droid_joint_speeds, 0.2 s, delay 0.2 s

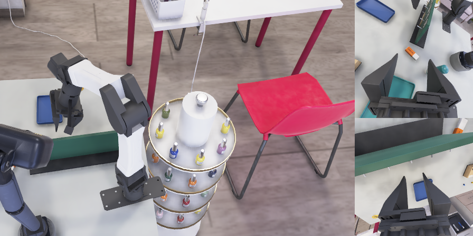R joints 22 4 110 57 77 28, 301 -141 881, 5 26 -96, 9 96 26, 42. L joints 9 -5 141 37 34 112, 276 101 901, -5 -83 -56, -98 -6 18, 75. Camera -519 -63 2046, 52 -30 -80, -35 -93 13

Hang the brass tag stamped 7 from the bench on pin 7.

[0.23, -0.17, -0.14, 0.11, 0.49, 0.21, 0.44, 0.00, 0.00, 0.00, 0.00, 0.00, 0.00, 0.00]
